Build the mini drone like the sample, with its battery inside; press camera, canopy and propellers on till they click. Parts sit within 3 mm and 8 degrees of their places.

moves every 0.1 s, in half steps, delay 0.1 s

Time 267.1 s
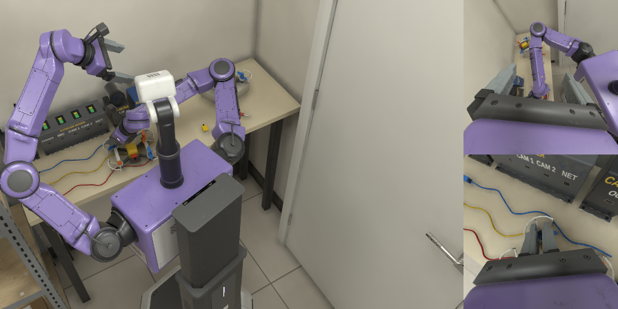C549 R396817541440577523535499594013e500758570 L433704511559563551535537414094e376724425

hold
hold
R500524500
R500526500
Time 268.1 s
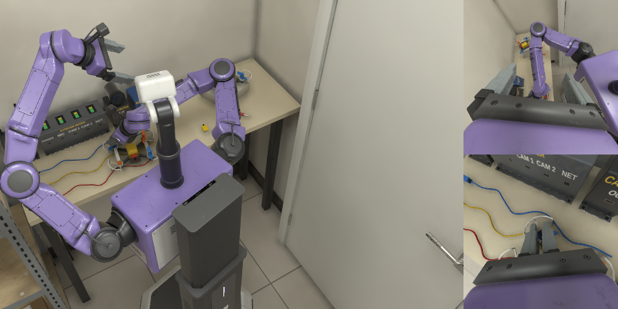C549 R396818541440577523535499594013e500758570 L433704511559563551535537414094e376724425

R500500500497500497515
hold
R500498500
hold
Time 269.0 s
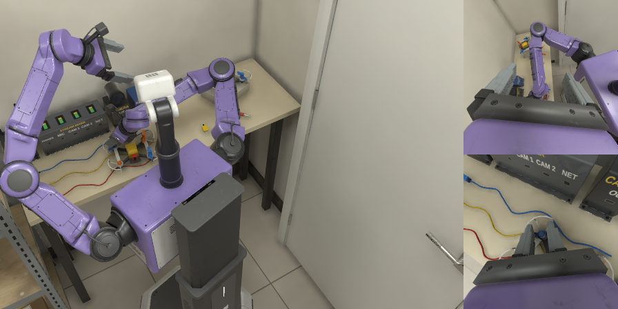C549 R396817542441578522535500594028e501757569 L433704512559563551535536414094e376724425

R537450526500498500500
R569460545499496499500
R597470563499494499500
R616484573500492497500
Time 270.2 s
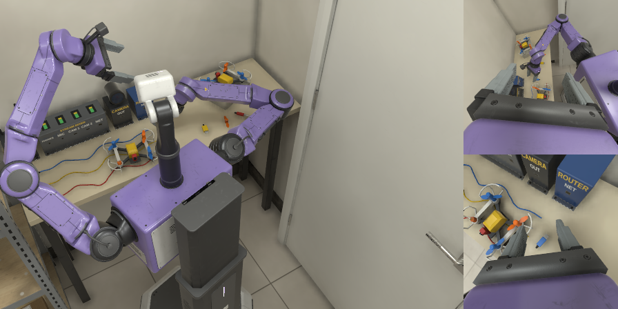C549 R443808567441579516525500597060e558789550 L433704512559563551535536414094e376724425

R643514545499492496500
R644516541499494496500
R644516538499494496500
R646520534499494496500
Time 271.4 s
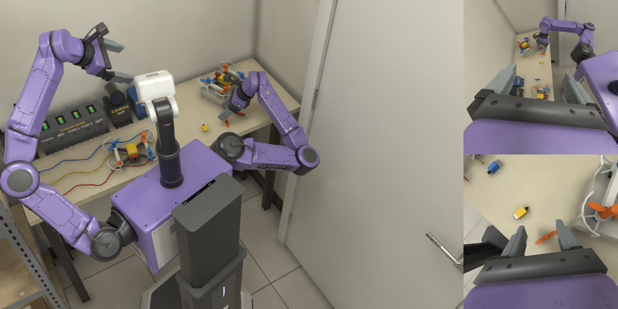C549 R502816582441581509515500599060e574805510 L433704512559563551535536414094e376724425

hold
R504500502
hold
hold
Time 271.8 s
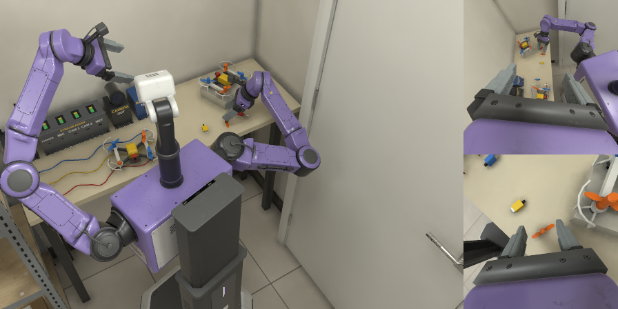C549 R504817582442581509515500599060e574805510 L433704512559563551535536414094e376724425

R500500500
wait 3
R494512500500500500470
R490524501
R487540501
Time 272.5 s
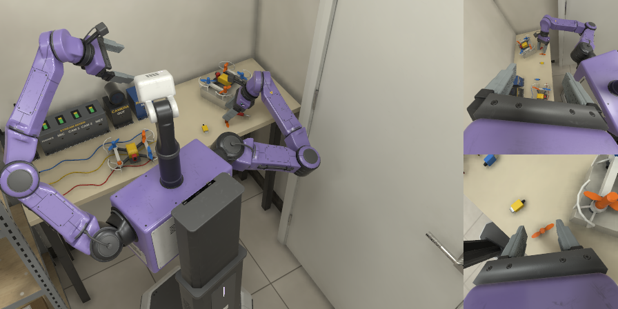C549 R504817582442581509515500599042e574805510 L433704512559563551535536414094e376724425

R487546501
R492544500
R494534500
R499522499
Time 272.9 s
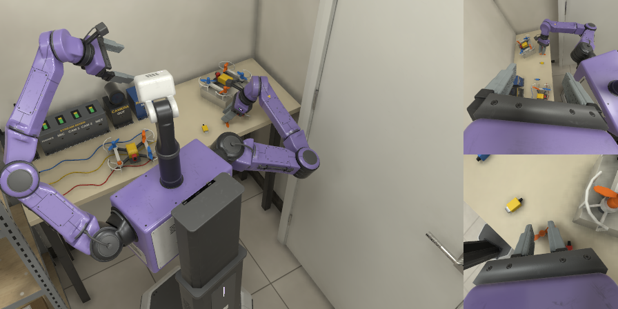C549 R502824582442581508515500599030e573807508 L433704512559563551535536414094e376724425

hold
hold
hold
hold
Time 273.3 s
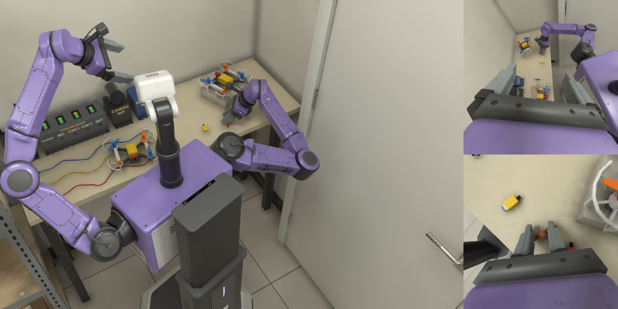C549 R502826582442581509515500599030e573807508 L433704512559563551535536414094e376724425

R500500500500500500470
hold
hold
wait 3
R500484500
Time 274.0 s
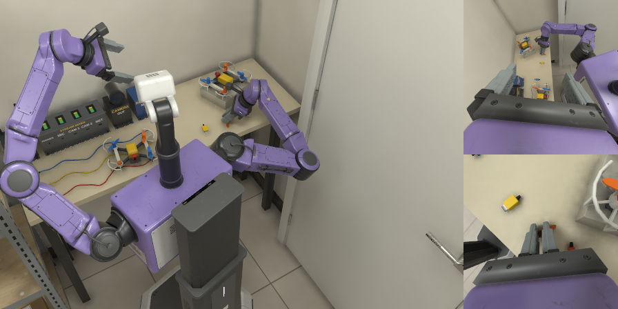C549 R502826582442581509515500599012e573807508 L433704512559563551535536414094e376724425

R497468500
R480446494500498500500
R458436484500496500500
R425434472500490500500
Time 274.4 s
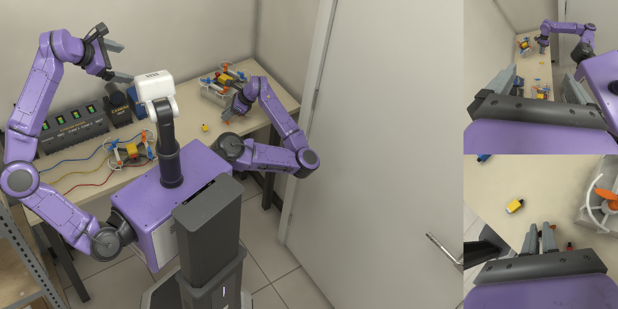C549 R500820582442581508514500599012e573806511 L433704512559563551535536414094e376724425

R397438462500488500500
R375448453500484500500
R366456447500482500500
R364464441499482501500
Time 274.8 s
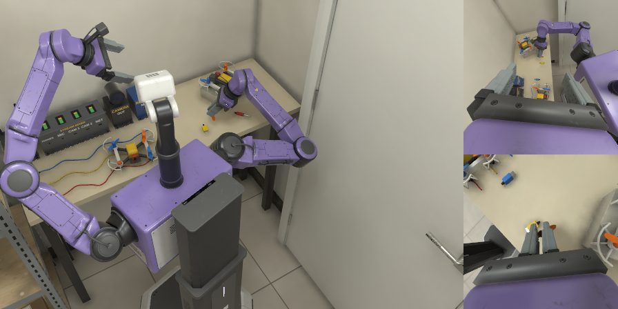C549 R483811575442582504506500600012e571804524 L433704512559563551535536414094e376724425

R365468437500482503500
R365474431500482503500
R366478425501482501500
R367484421501482501500
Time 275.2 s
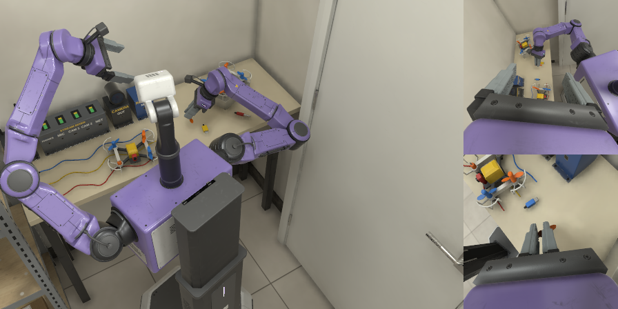C549 R461806565442581498497500600012e565797540 L433704512559563551535537414094e376724425

R370488416500480503500
R376494410499480501500
R379498405499480501500
R382504399499482501500
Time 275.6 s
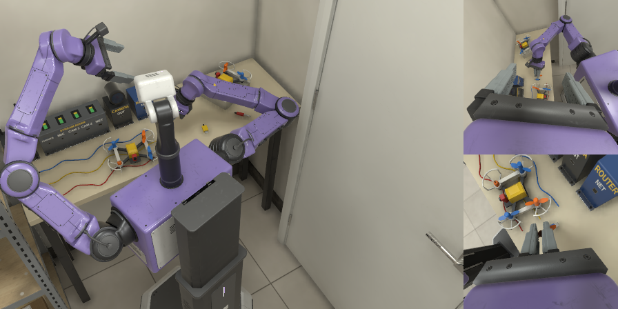C549 R441805552443582492486500599012e554782555 L433704512559563551535536414094e376724425

R385510396500482503500
R394516397500482503500e383412556
R402522400500482503500
R417526410497484503500
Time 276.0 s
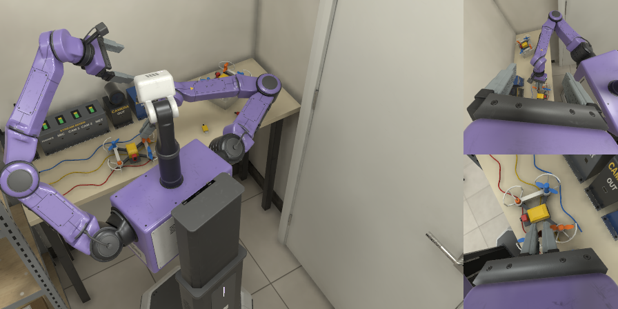C549 R424807536444582487477499597012e536767565 L433704512559563551535536414094e376724425

R432526427497486503500
R451520447
R467514465499494501500
R481508479
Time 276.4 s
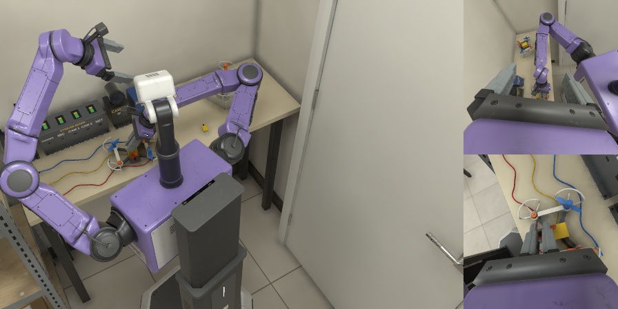C549 R415811526444581483471500596012e522761569 L433704512559563551535536414094e376724425

hold
hold
hold
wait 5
R489502494
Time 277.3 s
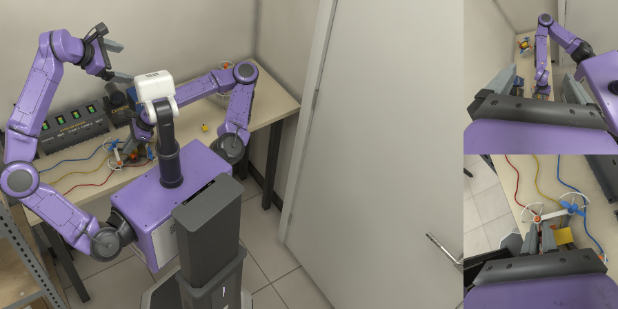C549 R414811524444581482470500595012e520760569 L433704512559563551535536414094e376724425

R475506485
R459514476
R450520470501500501500
R456520473
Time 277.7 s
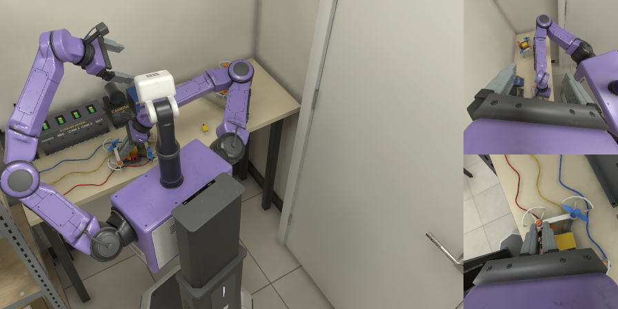C549 R409813522444581482470500595012e513758569 L433704512559563551535536414094e376724425

R468518480
R482512489
R493512495
R499514499
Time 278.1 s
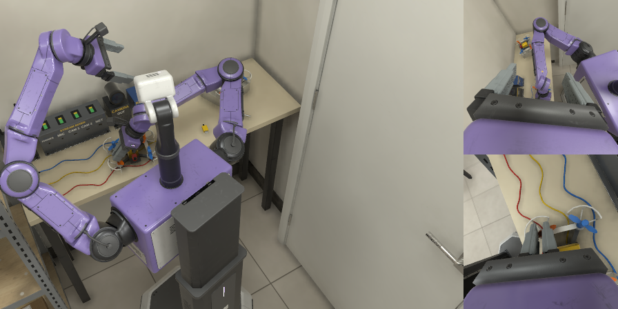C549 R404816519444581483470500595012e507757570 L433704512559563551535536414094e376724425

R501518499
hold
hold
R500502500
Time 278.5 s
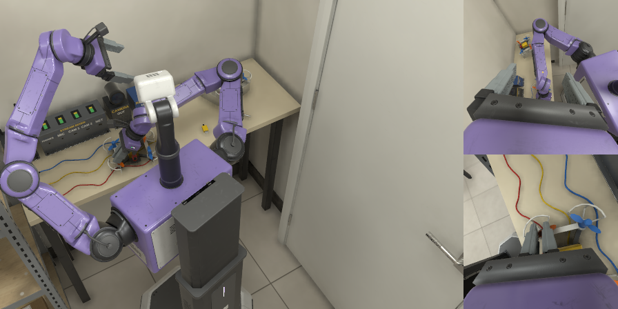C549 R405818519444581483470500595012e507758570 L433704512559563551535536414094e376724425

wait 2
R500510500
R500518500
R500522500
R500526500
R500526500
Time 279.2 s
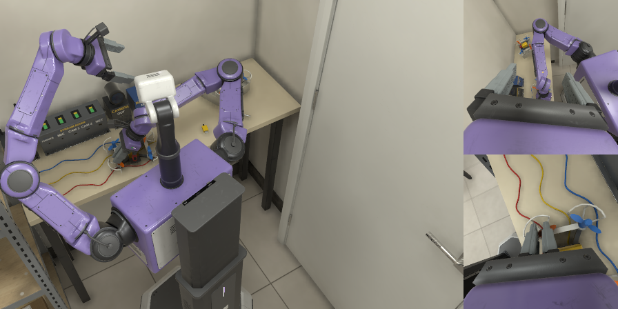C549 R405818519443580483470499595012e507758570 L433704511559563551535537414094e376724425

R500526500
hold
hold
hold
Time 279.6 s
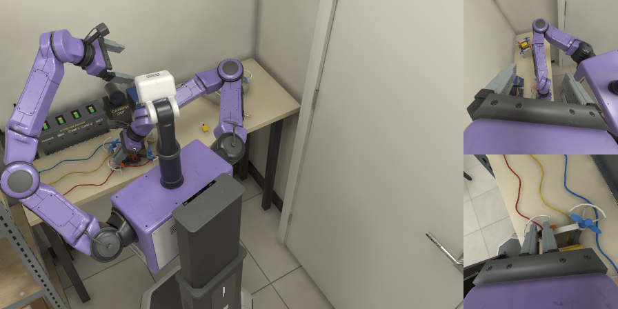C549 R405818519442580483470499595013e507759570 L433704511559563551535537414094e376724425

hold
R500512500
R500502500
R500500500
R500498500499500496515
hold
